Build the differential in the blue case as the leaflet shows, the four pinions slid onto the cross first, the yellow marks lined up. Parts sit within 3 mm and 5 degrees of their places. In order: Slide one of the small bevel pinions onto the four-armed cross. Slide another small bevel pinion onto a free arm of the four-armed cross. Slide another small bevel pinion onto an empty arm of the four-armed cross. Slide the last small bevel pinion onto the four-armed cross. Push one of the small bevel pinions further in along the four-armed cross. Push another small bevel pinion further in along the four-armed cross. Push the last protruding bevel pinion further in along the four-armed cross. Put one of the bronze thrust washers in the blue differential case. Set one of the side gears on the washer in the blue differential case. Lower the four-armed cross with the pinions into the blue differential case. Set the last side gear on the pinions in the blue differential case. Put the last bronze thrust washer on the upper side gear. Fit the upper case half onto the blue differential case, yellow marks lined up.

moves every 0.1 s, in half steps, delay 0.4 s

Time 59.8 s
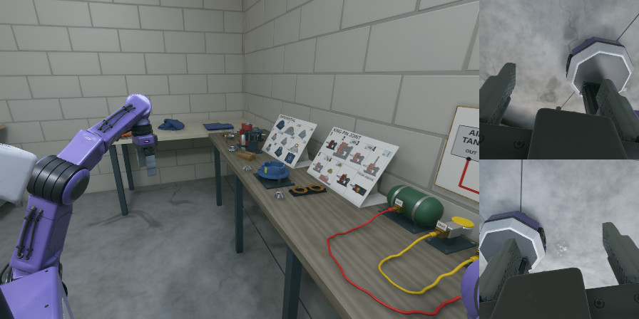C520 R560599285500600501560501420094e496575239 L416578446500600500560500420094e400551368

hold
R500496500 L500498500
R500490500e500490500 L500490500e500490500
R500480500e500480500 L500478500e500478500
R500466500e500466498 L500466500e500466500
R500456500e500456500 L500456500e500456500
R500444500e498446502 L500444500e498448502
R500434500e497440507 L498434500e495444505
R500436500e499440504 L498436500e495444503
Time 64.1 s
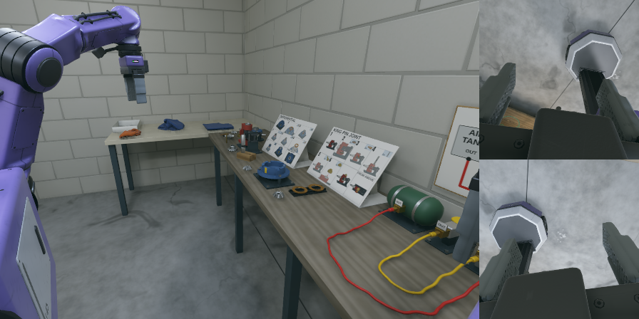C520 R560539285500600501560501420094e496515239 L416518446500600500560500420094e400491368

R528492522473468473500e486470528
R531488528468462468500e482468531
R535484535463454465500e479464533
R538480543461448462500e474460539
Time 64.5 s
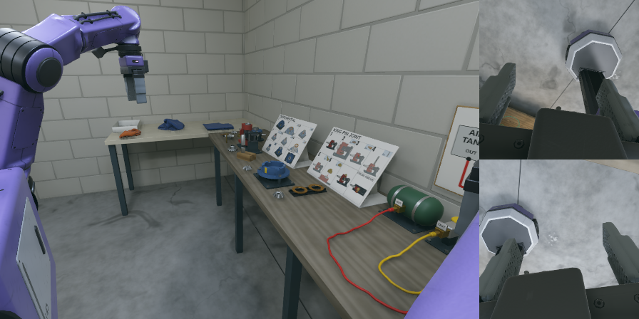C520 R561539286506600496564493424094e496514240 L416518446500600500560500420094e400491368

R541476552456442459500e470458542
R542472560451436458500e465456547
R540468569445432457500e460454550
R536470578441428458500e453454556
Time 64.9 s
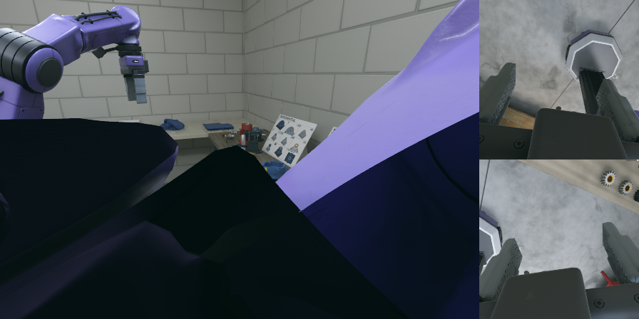C520 R566538290524595482575470441094e493509245 L416518446500600500560500420094e400491368

R530470588438424461500e448454559
R524476595434420464500e440456561
R516482597431418466500e434458562
R508492597429416469500e428462563
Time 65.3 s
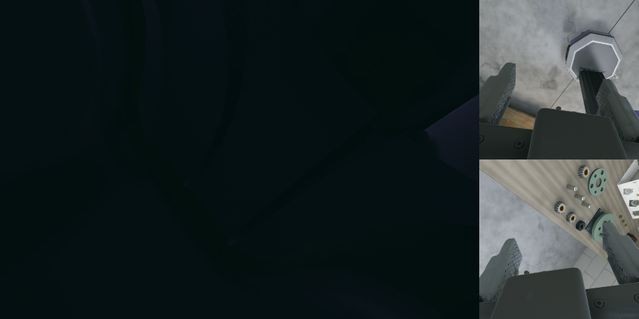C520 R573534299553580472578441481094e488501253 L416518446500600500560500420094e400491368

R498500593426416474500e424466564
R494508583423416476500e426472562
R494510575417416480500e429478557
R494514565412414481500e440486551
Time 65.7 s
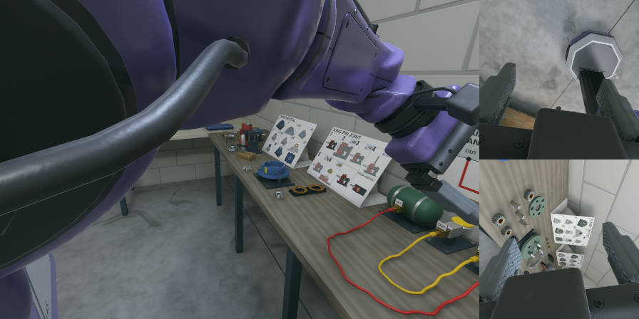C520 R578530314580555477559429537094e479494263 L416518446500600500560500420094e400491368

R495512559403410481500e448492543
R494514555395406481500e461496536
R489518550386402477500e473500533
R483524545379398474500e482502529
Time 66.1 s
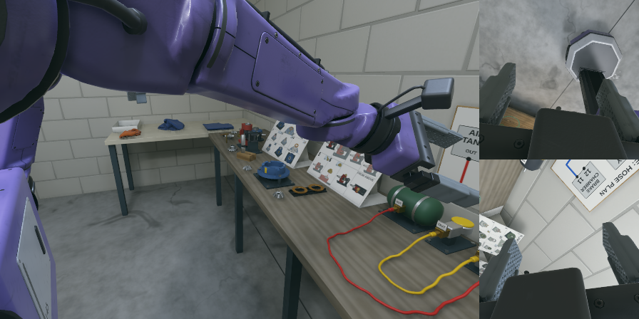C520 R578530328593536499520450585094e467489274 L416518446500600500560500420094e400491368

R475532536374394469500e488504527
R467540526374392467500e494506526
R458544512376390467500e496506526
R450548495382388467500e496506526
